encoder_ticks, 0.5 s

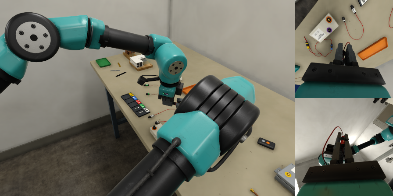R joints 10 60 60 62 99 -158, 700 -175 155, -21 98 1, -79 -16 -59, 9. L joints -26 61 60 149 -65 142, 696 -128 153, 16 11 -98, 96 21 18, 11. Camera 165 -393 600, 67 46 -59, 54 -84 -4
2161,2728,2730,2753,3174,253,9,1753,2745,2736,3745,1310,3664,11

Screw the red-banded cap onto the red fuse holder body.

2157,2743,2693,2758,3184,899,0,1753,2745,2735,3744,1309,3667,0
